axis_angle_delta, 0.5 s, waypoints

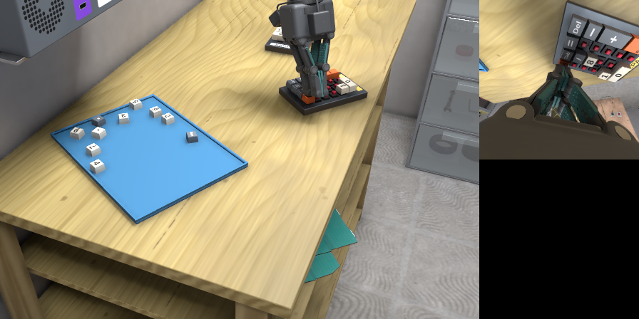R 626 -534 59, -24 30 -93, -77 -63 0, 0. Camera 555 317 539, 19 -77 -61, -97 -24 1

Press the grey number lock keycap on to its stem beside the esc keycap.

position: 4.7 4.2 1.5; rotation: -0.06 -0.02 -1.00 24.5; gripper: 2.5
